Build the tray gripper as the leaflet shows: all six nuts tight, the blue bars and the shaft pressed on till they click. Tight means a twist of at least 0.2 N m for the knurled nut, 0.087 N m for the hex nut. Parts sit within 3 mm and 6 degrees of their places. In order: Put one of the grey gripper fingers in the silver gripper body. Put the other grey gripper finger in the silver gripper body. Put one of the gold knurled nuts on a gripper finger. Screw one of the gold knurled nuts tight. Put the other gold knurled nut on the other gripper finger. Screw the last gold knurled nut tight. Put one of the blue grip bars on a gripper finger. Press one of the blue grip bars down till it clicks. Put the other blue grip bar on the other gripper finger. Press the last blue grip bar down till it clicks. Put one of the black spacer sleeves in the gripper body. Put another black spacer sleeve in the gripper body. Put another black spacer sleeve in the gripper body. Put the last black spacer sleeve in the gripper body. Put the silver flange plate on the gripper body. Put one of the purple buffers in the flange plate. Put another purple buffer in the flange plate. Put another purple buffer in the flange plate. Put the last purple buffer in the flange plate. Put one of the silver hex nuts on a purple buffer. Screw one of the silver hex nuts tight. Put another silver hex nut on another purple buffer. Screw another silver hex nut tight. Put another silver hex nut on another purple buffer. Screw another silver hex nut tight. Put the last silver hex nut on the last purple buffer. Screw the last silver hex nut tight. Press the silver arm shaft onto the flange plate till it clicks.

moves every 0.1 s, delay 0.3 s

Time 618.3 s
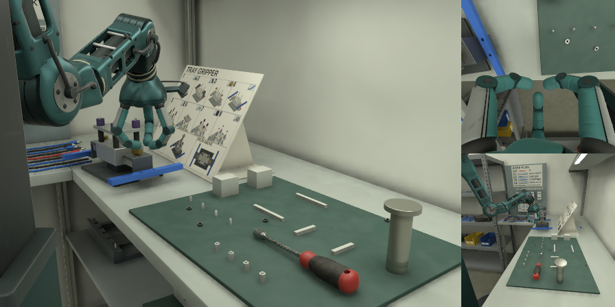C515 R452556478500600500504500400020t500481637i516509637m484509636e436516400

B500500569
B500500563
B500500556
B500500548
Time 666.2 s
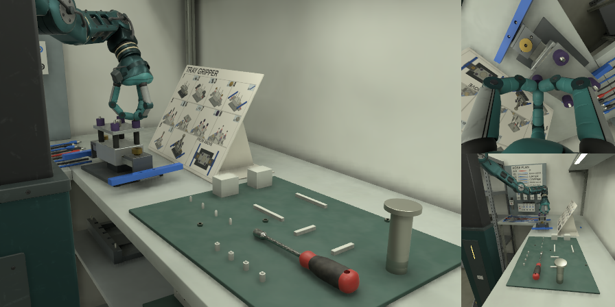C515 R440551534500600500432500573005t500489636i509505637m491505637e410487482

hold
hold
Rt500501499i498499498m503498498
R499501499500496501500t500499500i501500500m501500500
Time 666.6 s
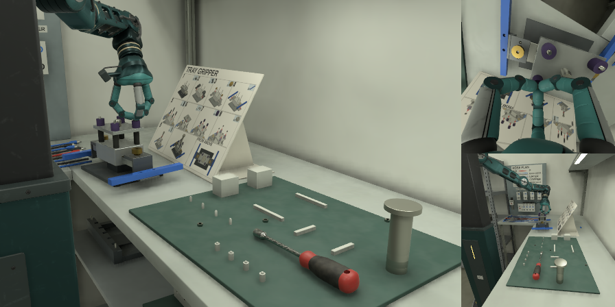C515 R440551534500600500457500590005t500489636i509505637m491505637e414476489

R499502499500482501500m499500500
R500501499500466500500t500497500i502501500m499501500
R499501499501455500500t500497500i502501500m498501500
R499501500501448500500t500496500i503502500m497502500
R499501500501443500500t500498500
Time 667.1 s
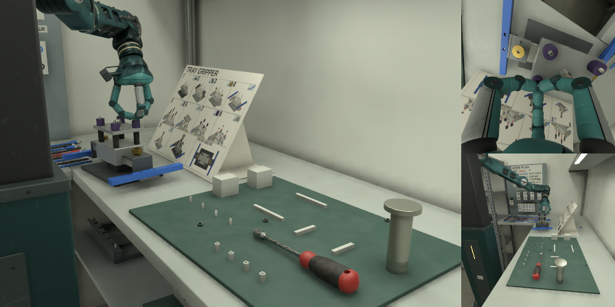C515 R440551534499600500449500586006t500489636i509505637m490506637e413478487

R500500500501440499500m498501500
R501499499501440499500
R501499499501441499500
R501500500501442499500
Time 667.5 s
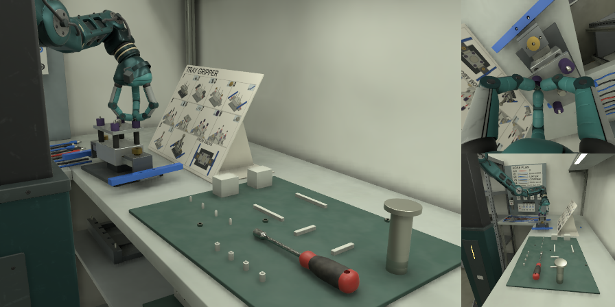C515 R439552534498600500405499533013t500485636i512507637m487507637e408495476

R501500500501442500500
R501500500501450500500
R501499500501472500500
R500500500501491500500
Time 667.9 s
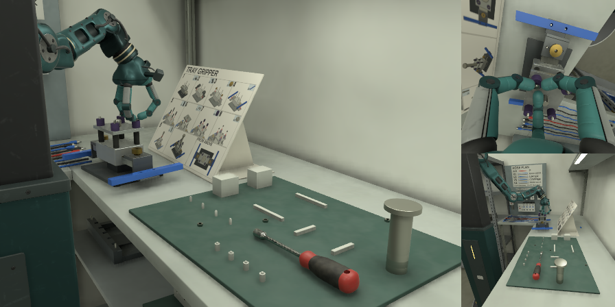C515 R439551534499600499413499451014t500485636i513507637m486508637e406505463

hold
R500500500
Rt500505500i496498500m504497500
R500500500i495497500
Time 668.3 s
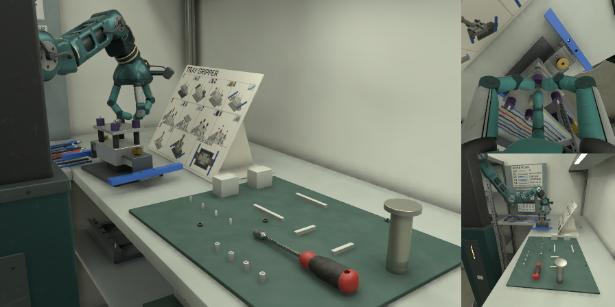C515 R440551534500600500444500417014t500485636i513507637m486508637e408508458

Rt500505500m505497500
Rt500499500i495497499m505497499
Rt500499500i499500500m505497500
Rt500501499i498499498m502499498
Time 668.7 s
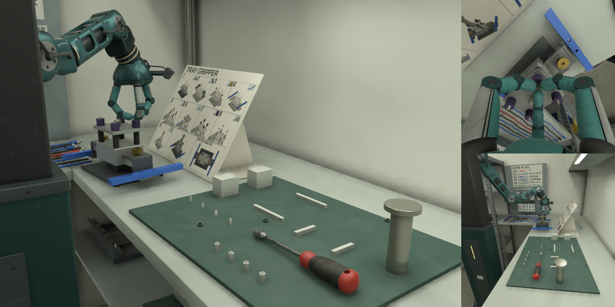C515 R440551534500600500444500417008t500488636i510506637m489506637e408508458

R500501500500509500500t500504498i495497496m504498496
R500502499499530500500m504498496
R500502500499548500500i496498497m503498497
R500501499499557500500i495497497m504498497
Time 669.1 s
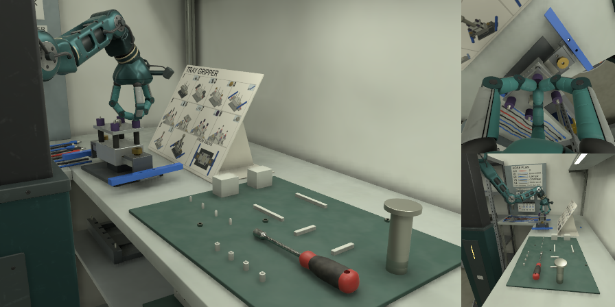C515 R439551534500600500444500417005t500488637i509505637m492505638e408508458

R500501499500559500500
R500501499499559500500
R500501499499559500500
R500501499499559500500
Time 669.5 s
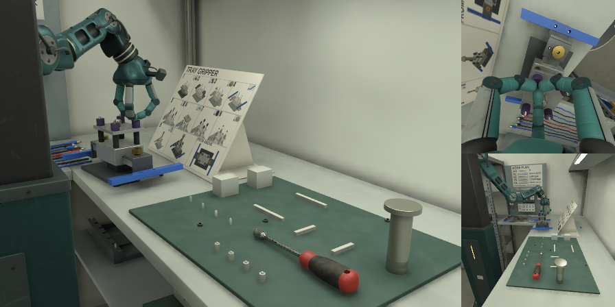C515 R439551534499600500408499461005t500488637i509505637m491505637e406504464

R500501499499557500500
R500501499499551500500
R500501499499545500500
R500501498499533500500
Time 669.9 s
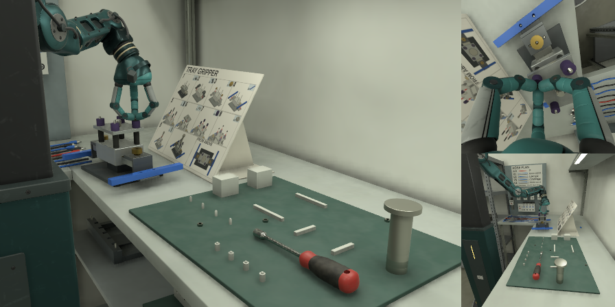C515 R439551534499600501410499543005t500488636i508505637m491505637e408493477

hold
R500501498500504501500
hold
Ri496498497
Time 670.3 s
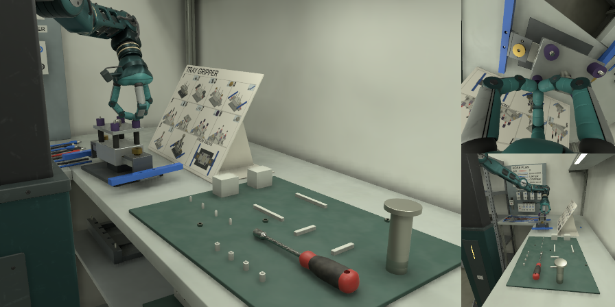C515 R440551534500600500453500588005t500489636i508505637m491505637e413477488

Rt500502499i498499499m502499499
R500501499500499500500t500499500i501500500m501500500
R500502499500488500500m499500500
R500502499501472500500t500497500i502501500m499501500
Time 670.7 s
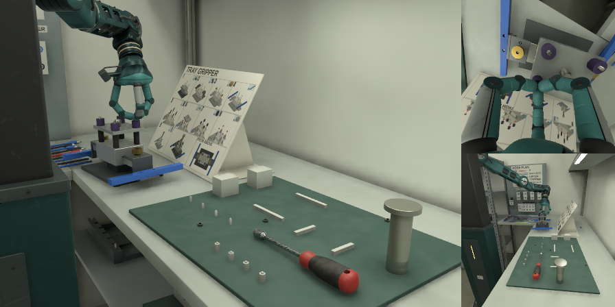C515 R440551534500600500457500590005t500489636i508505637m490506637e414475489

R499501499501460500500t500497500i502501500m498501500
R499501500500451500500t500496500i503502500m497502500
R499501500500444500500t500498500
R500500500501441500500m498501500
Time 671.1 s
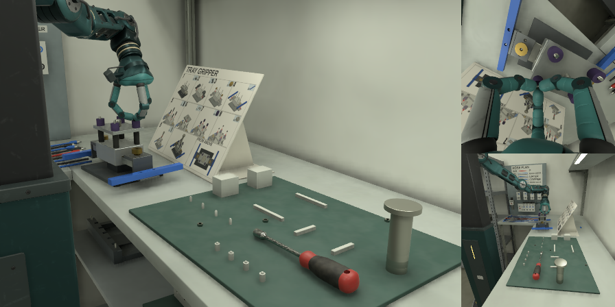C515 R440551534500600500436500577008t500487636i510506637m489506637e412481486

R500499500501440500500i502501500
R501499500501441500500
R501500500501441500500m500500499
R501500500501442500500
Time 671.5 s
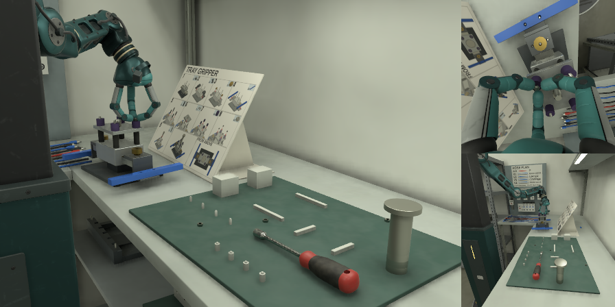C515 R439552534499600499400499510014t500485636i512507637m487508637e407497473

R501500500501444500500m501500500
R501500500502462499500
hold
hold
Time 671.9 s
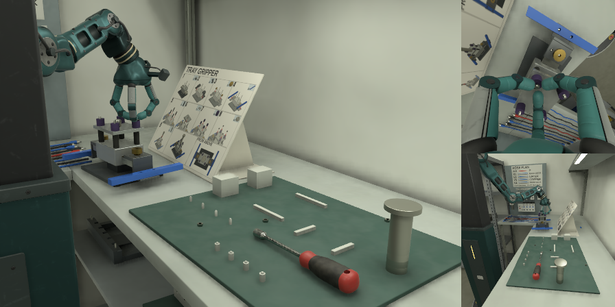C515 R439551534499600499426499433015t500485636i513508637m486508636e407506462

hold
Rt500505500i495497500m505497500
hold
Rt500505500
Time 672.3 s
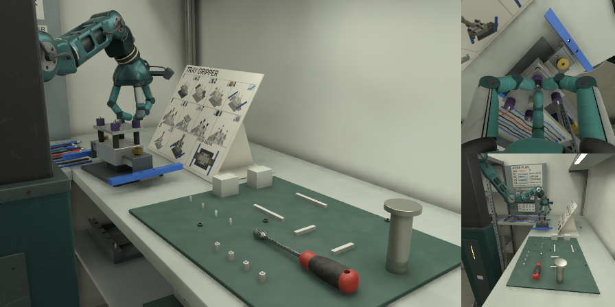C515 R440552534500600500444500417014t500485636i513508637m487508637e408508458

Rt500499500i495497500m505497500
Rt500501499i498499498m502499498
R499500499499504500500t500503497i496498496m504497496
R500501500499523501500i495497495m505497495
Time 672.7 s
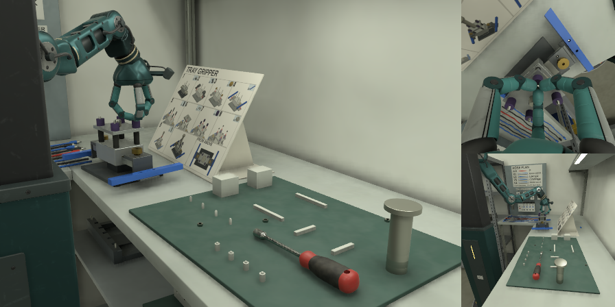C515 R440551534500600500444500417006t500488637i510506637m491505637e408508458

R500502500499544501500i496498497m504498497
R500501500500556500500t500504498
R500501500500559499500
R500501500499558499500
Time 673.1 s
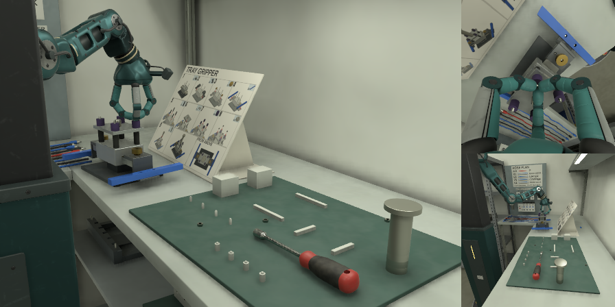C515 R439551534499600500428499431005t500488636i509505636m491505636e407507460

R500501499499558500500
R500501499499558500500
R500501499499558500500
R500501499499553500500
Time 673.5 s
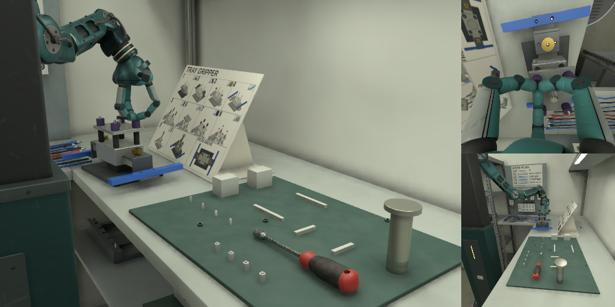C515 R439551534500600500400500507005t500488636i508505636m491505636e406500469

R500501499500547500500
R500501498500537500500
R500501498500521501500
R500501498499507501500
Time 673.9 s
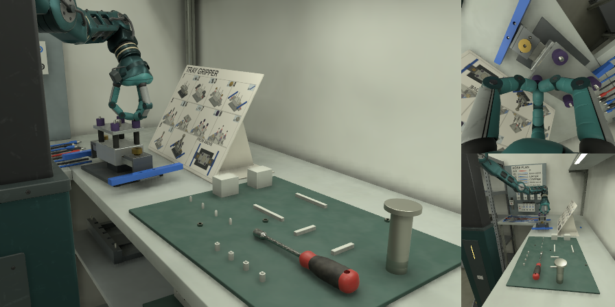C515 R439551534500600500434500575005t500488636i508505636m491505637e410486483

hold
hold
hold
Rt500502499i498499499m503498499
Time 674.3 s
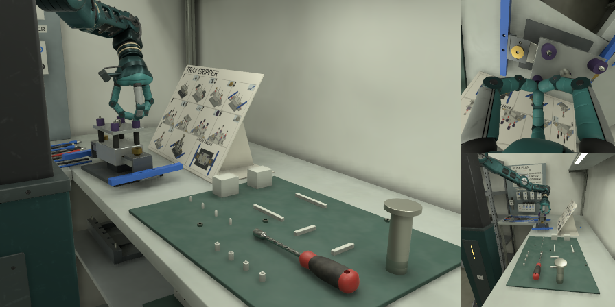C515 R440551534500600500457500590005t500489636i509505636m491505637e414475489

R500501498501496500500t500501500i499500500m501500500
R500501499501482501500t500499500i501500500m499500500
R500502499500467501500t500498500i502501500m499501500
R499501499500456500500t500496500m498501500
R499501500501448500500t500496500i503502500m497501500
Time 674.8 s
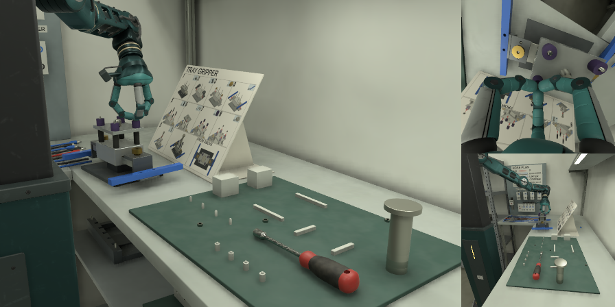C515 R440551534500600500453500588005t500489636i509505637m490506637e414476489

R499501500501442500500t500498500
R500500500501440499500m498501500
R500499500501440499500
R501499500501441500500
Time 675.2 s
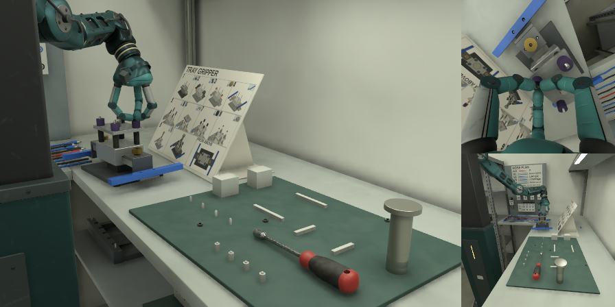C515 R439552534499600499410499543011t500485636i511506637m488507637e409491479

R501500500501441500500m500500499
R501500500501442500500
R500500500502450500500
R501499500502471500500
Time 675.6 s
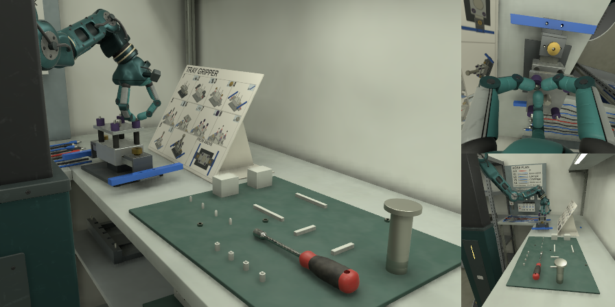C515 R439552534499600499408499460014t500485636i512507637m486508637e406503466

hold
hold
hold
Rt500504500i496498499m503498500
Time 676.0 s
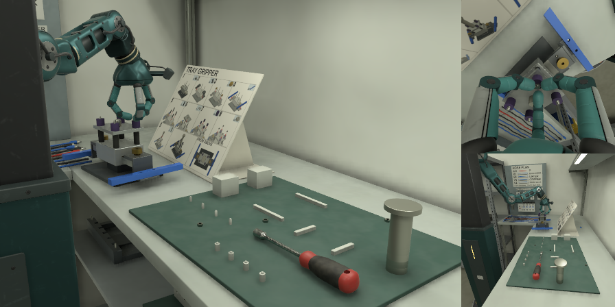C515 R440551534500600500444500417013t500485636i513507637m487508636e408508458

Rt500505500i495497499m504498500
Ri495497500
Rt500499500i496498500m504498500
Ri501500500m504498500
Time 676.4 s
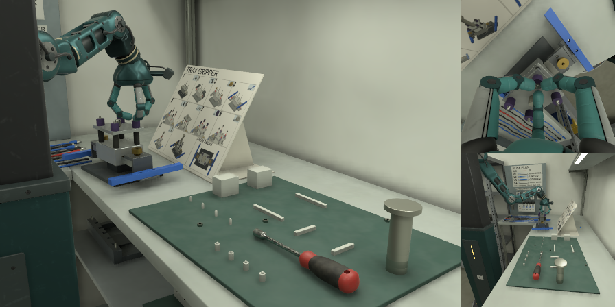C515 R440551534500600500444500417010t500487636i511506636m488507636e408508458

R499501500500504500500m504498501
R499501500499524500500t500503499i497498498m502499498
R500501500499544500500i496497497m502499497
R501501500499556500500t500505498
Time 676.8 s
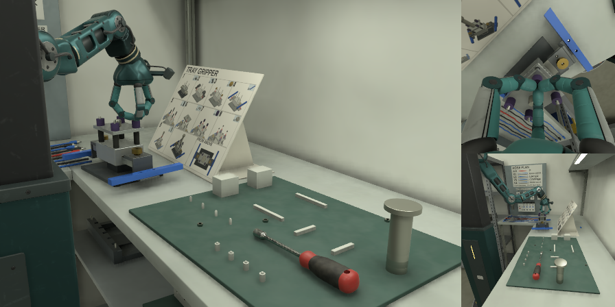C515 R440551534499600500444500417005t500487636i509505637m491505637e408508458

R500501500500558500500i495497497m503498497
R500501500499559499500
R500501500499559499500
R500501500499559500500
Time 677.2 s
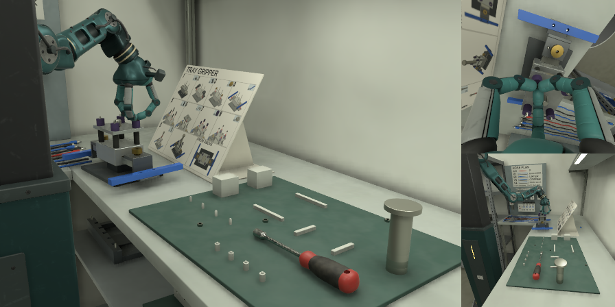C515 R439551534499600500406499466005t500488636i508505636m491505636e406505463

R500501500500557500500
R500501499499551500500
R500501499499546500500
R500501499500538500500
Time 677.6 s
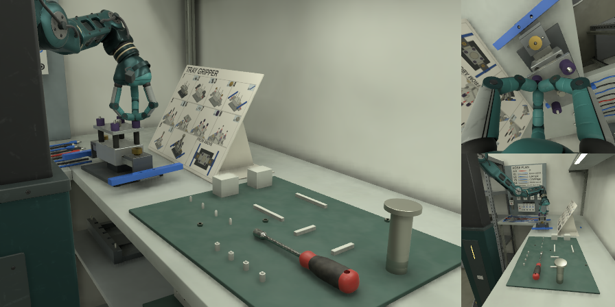C515 R439551534500600500412499547005t500488636i508505636m490506636e408494476

R500501499500522500500
hold
Ri495498496
Ri495499496
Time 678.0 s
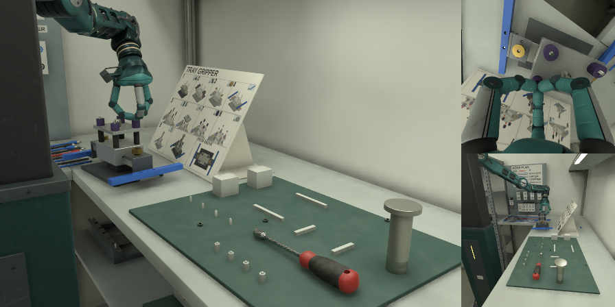C515 R439551534500600500454500589005t500489636i508505637m490506637e413478487

Rt500502499i496499498m503498499
Rt500501500i499500500m501500500
R500501499500494501500t500499500i501500500m499500500
R500501499500479501500t500498500i501501500m499501500
R500501499501464500500t500497500i502501500m498501500
R500501500501454500500t500496500i503502500m497502500
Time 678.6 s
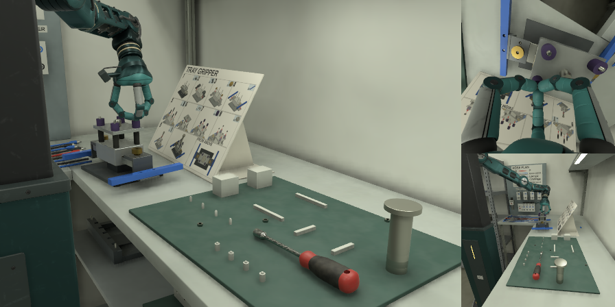C515 R439551534500600500457500590005t500489636i508505637m490506637e414475489

R499501500501447500500t500498500
R500500500501442500500
R500500499501441499500i502501500
R500499500501441499500
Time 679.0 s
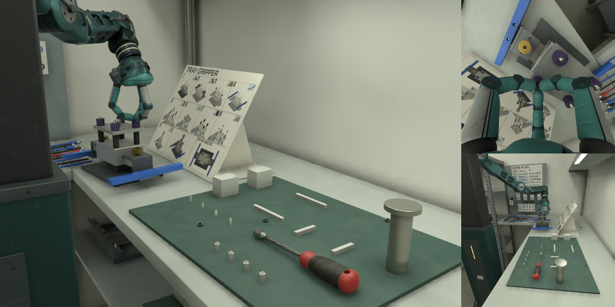C515 R440552534499600500423499564010t500486636i510506637m488507637e410488481

R500500499501441499500
R501500499501441500500
R501500499500442500500
R501500501501454499500
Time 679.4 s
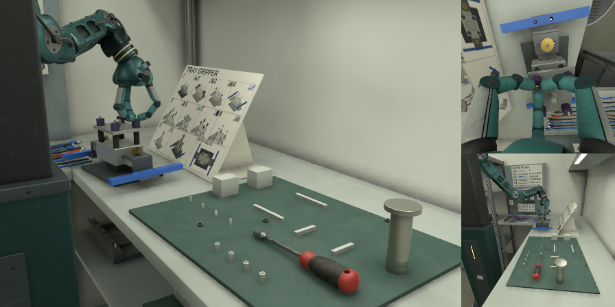C515 R439552534499600500401499486013t500485636i512507637m487508637e406502468

R501500501501476500500
hold
hold
hold
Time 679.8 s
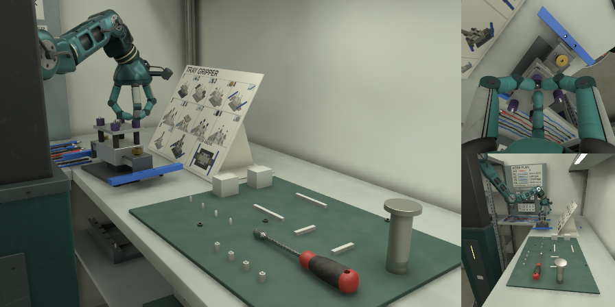C515 R439552534500600499439500420014t500485636i513507637m486508637e408507459

Rt500505500i495497500m505497500
R500500499
Rt500505500
Rt500499500i495497500m505497500
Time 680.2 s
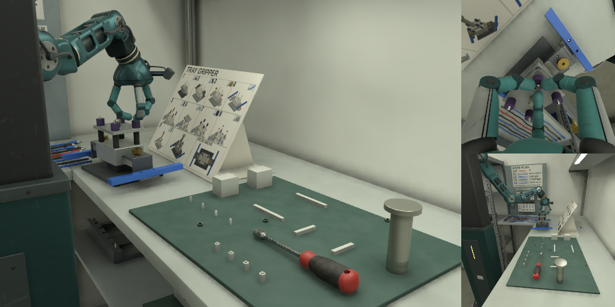C515 R440551534500600500444500417014t500485636i513507637m486508637e408507459

R499501499i500500499m505497499
Rt500504497i495497496m505497496
hold
Ri494497496
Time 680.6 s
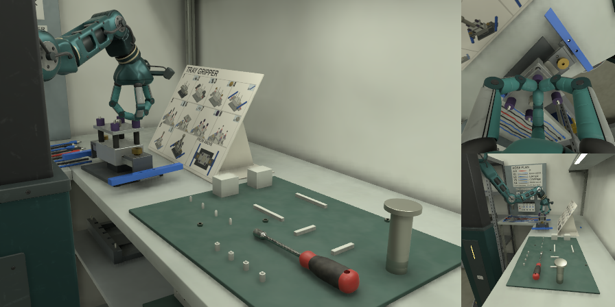C515 R440551534500600500444500417005t500489637i509505637m491505637e408507459

Rt500506497m505497496
Ri493496494m506497495
Rt500507496i492495494
Rm507496494
R500501500500504500500t500508495i491495493m508496494
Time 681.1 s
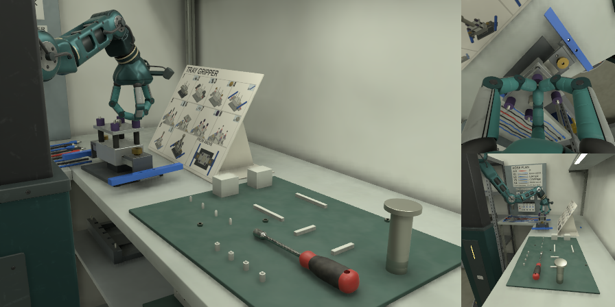C515 R439551534500600500444500417005t500488637i509505637m492505637e408508458

R500501500500511500500
R500501500500516500500t500509494i490494491m509495492
R500501500500518500500
R500501500500518500500t500510493i488493490m510494491
R500501500499519500500
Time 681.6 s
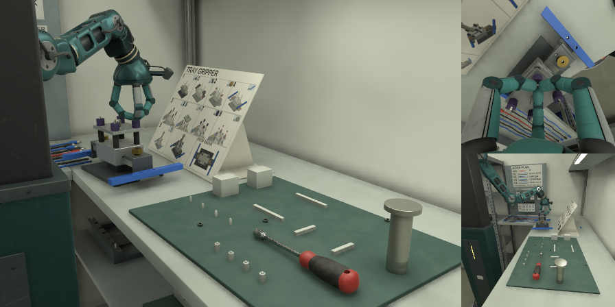C515 R439551534500600500436500423005t500488637i509505637m492505637e408507459

R500501499499519500500t500511492i487492489m512494490
R501501499500518500500
R501501499500514500500t500512491i486492488m513493489
hold
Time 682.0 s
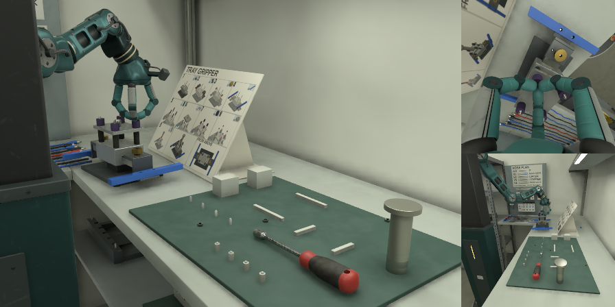C515 R439551534500600500418500442005t500488637i509505637m492505637e407506461

R501501499499502500500t500513491i485491487m514492488
hold
Rt500514490i483490486m515492487
Rt500507495i491495493m508495494
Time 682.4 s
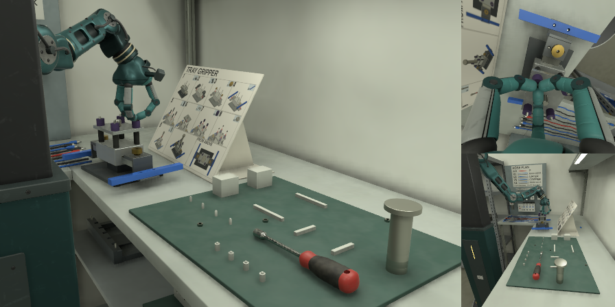C515 R439551534500600500410500456005t500488637i509505637m492505637e406505463

Rt500500499i499500500m501500500
Rt500499500i501500500m499500500
Rt500498500i502501500m498501500
Rt500497500i503502500m498501500
Rt500496500i503502500m497502500
Rt500498500i503502500m497502500
Ri502501500m497502500
hold
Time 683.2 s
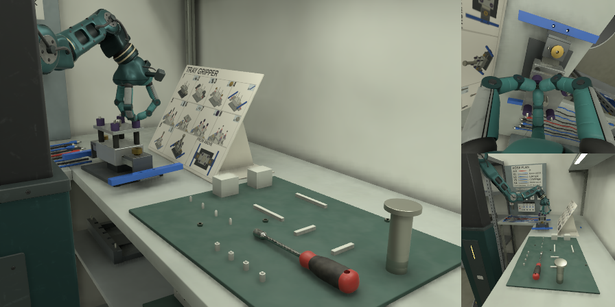C515 R440551534500600500410500456008t500486637i510506637m490506637e406505464

hold
hold
hold
hold
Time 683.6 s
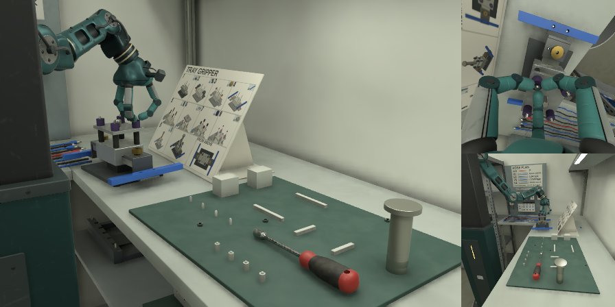C515 R440552534500600500410500456014t500484637i513507637m487508637e406505463

R500500501
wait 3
Rt500506500i495497500m505497500
hold
hold
Rt500500499i495497499m505497499
R499500500t500504497i494497495m505497496
hold
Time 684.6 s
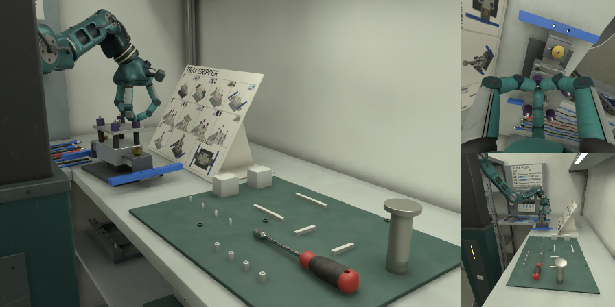C515 R440552534500600500410500456007t500488637i510506637m490506637e406505464

Rt500504498
Rm505497496
Rt500505497i494496495m505497495
Rm506496495
Rt500506496i493496494m507496494
Ri492495494
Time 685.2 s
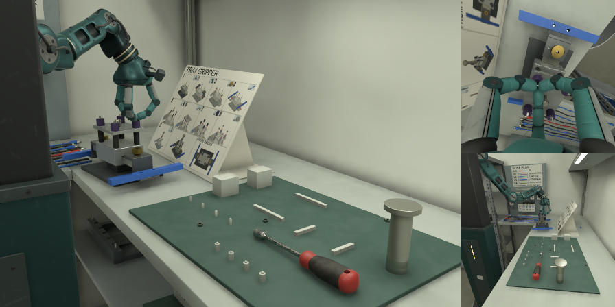C515 R440551534500600500410500456005t500489636i509505637m491505637e406505464

R500501500500504500500t500507496i491495493m508495493
R500500500500511500500
R500500500500516500500t500508495i490494492m509494492
R500501500500518500500i490494491m510494491
R500500500500518500500t500509494i489493490
R500500500500518500500i488493490m511493490
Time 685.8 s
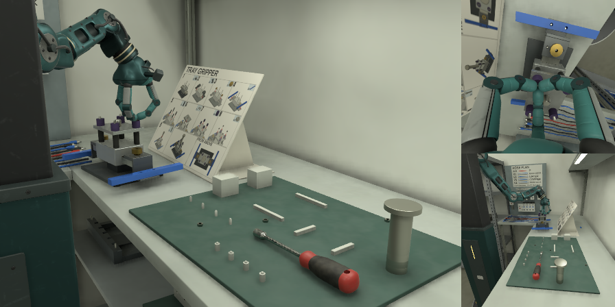C515 R440551534500600500406500465005t500489636i509505637m491505637e406504464

R500500500499518500500i488492489m512493489
R500500500499519500500t500510493i487492489m513492489
R500500500500515500500i486492488m513492488
hold
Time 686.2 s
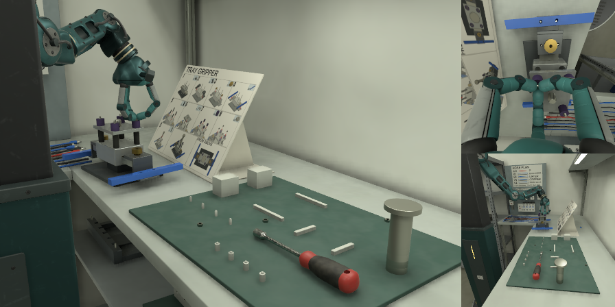C515 R440551534500600500400500491005t500489636i509505637m491505637e406502468

Rt500511492i485491487m514491487
Rt500512491i485490486m515491486
hold
Rt500506496i491495493m508495493
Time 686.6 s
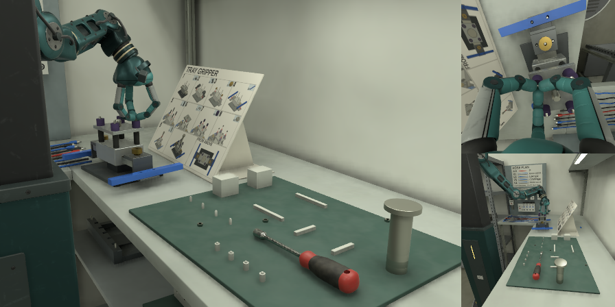C515 R440551534500600500400500507005t500489636i509505637m491505637e406499471

Rt500500501i499500500m501500500
Rt500499500i501500500m499500500
Rt500498500i502501500m498501500
Rt500497500i503502500m497502500
Rt500496500i504503500m496502500
Rt500498500
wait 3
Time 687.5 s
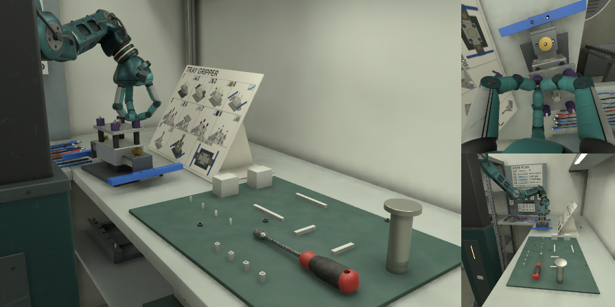C515 R440551534500600500400500507012t500485637i512507637m488507637e406499471

Rt500506500i495497500m505497500
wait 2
Rt500500499i495497499m505497499
Rt500503497i495497496m505497496
hold
